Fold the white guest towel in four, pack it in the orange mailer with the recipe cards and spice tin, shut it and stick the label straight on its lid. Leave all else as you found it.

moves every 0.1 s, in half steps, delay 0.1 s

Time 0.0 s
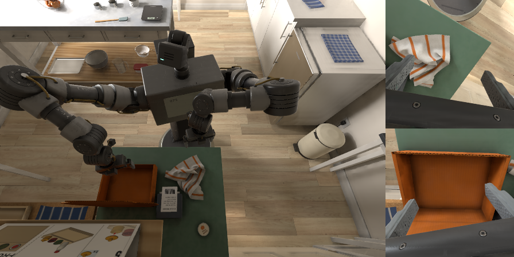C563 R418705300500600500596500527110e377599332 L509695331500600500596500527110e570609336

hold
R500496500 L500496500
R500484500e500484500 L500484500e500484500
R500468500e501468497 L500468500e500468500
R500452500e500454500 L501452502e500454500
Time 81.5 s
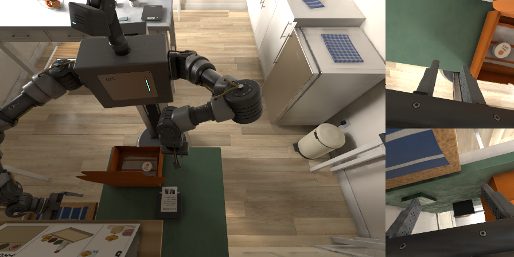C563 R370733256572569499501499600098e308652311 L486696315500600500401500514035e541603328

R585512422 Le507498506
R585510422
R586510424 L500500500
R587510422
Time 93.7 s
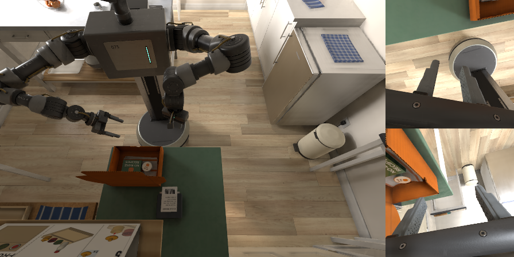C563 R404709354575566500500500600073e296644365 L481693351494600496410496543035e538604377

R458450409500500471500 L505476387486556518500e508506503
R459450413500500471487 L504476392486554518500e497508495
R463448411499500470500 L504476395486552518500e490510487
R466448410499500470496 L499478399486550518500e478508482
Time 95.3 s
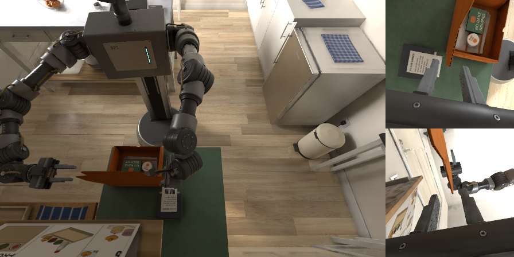C563 R389668287600500502498499600035e306655358 L473680288454589501500499600035e505615360

hold
R502502499 L497504499
R514502498 L488520499
R529500502 L480536500
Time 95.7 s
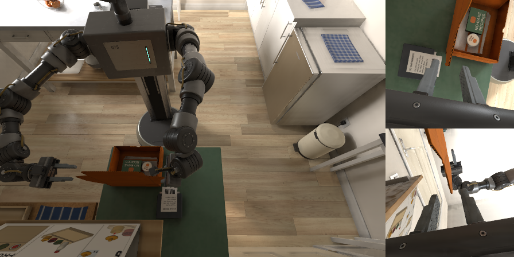C563 R390668287600500501499500600035e306656358 L472681288454589500499499600035e505615360

R537498503 L477546502
R537498503500500500496 L477548502498500501496
R534500502 L478542501
R527500501500500500497 L483534501500500500497
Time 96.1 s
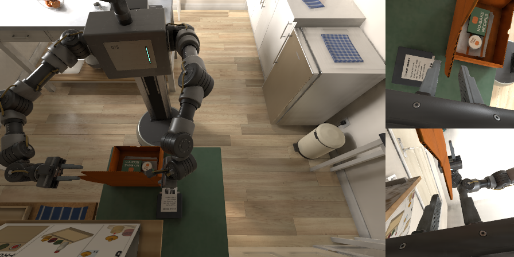C563 R397667288600500501499500600031e309656356 L468691289453588500499500600031e505620358

R516500501 L489520501
hold
hold
R498500501500500500496 L498500501500500500496
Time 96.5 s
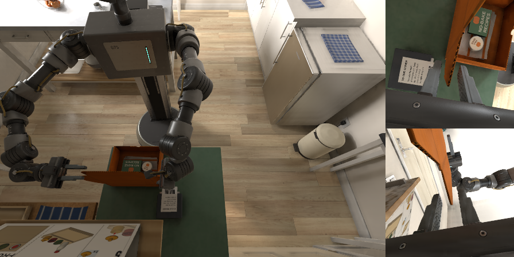C563 R400668288600500501499500600028e310656356 L466693289453589500499500600027e504622358

L500500500
R500500500500500500496 L500500500500500500496
hold
R500498500500500500496 L501500502500500500496
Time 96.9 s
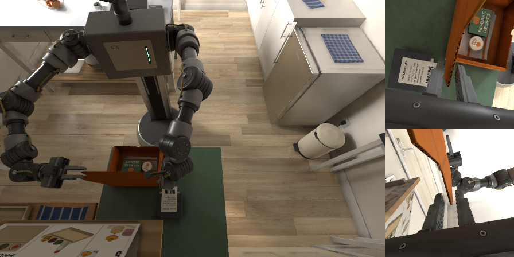C563 R399668288600500501499500600020e310656356 L466693288453589500499500600019e504622358

hold
R500500500500500500496 L500498500500500500496
hold
R500500500500500500497 L500500500500500500497
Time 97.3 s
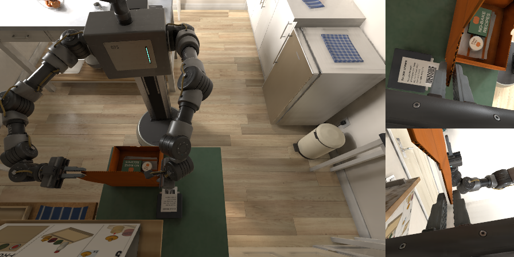C563 R399668288600500501499500600012e310656356 L466693289453589500499500600011e504621358

hold
R501498502500500500497 L501500502500500500497
hold
hold
